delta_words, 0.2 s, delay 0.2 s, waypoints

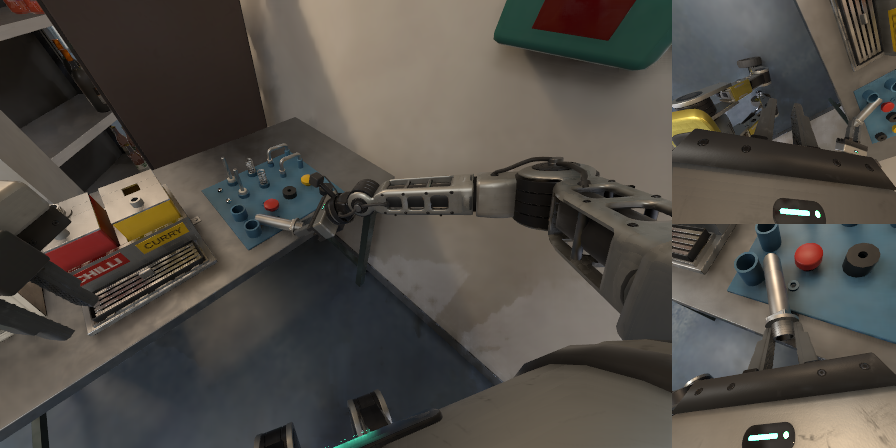R -87 484 413, -70 68 20, 28 1 96, 27. L -262 236 93, 0 100 0, 10 0 100, 22. Base. Head -17 49. Camera 1268, 0 75 66, 100 0 0

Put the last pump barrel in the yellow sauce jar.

R up 30 cw 1 close 10 L right 0 tipaway 0 B500500500 E497499
